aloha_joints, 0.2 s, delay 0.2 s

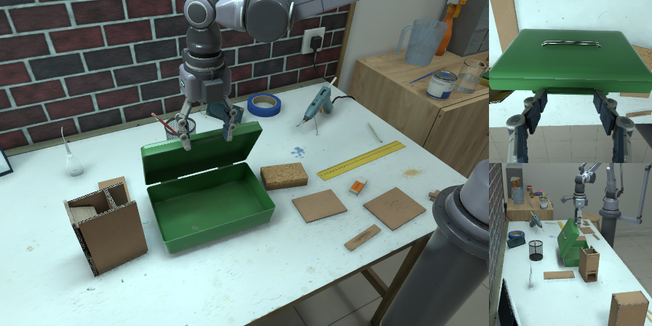R joints -4 29 112 0 89 52, 522 33 220, 2 -1 -100, -75 -66 -1, 70. Camera 299 532 617, 22 -73 -65, -95 -31 3
[-0.067, 0.506, 1.948, -0.008, 1.553, 0.914, 0.66]

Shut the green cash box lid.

[-0.214, 0.461, 2.216, -0.089, 1.514, 1.062, 0.56]
